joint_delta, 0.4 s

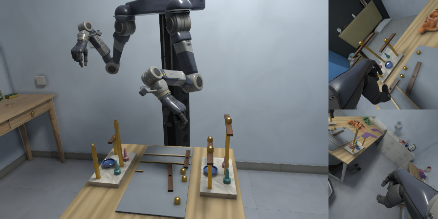R joints 83 37 -39 124 69 -115 -25, 332 -328 400, -1 -1 -100, 86 50 -1, 15, tips 15 26 124, 15 68 125, 6 43 74, -10 41 66, -21 39 59. L joints 74 17 -69 98 -22 -106 88, 368 410 194, 0 0 -100, 17 -98 0, 19, tips 17 -23 107, 17 -71 107, 6 -43 74, -10 -40 66, -22 -39 59. Torso joints 740. Base. Camera 1044 996 605, -68 -65 -34, -67 74 -5

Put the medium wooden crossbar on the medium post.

R500499499500498501499501t500500500i500500500m500500500r500500500l500500499 L594388500384409604616501t500500500m500500500r500500500l500500499 B500500500
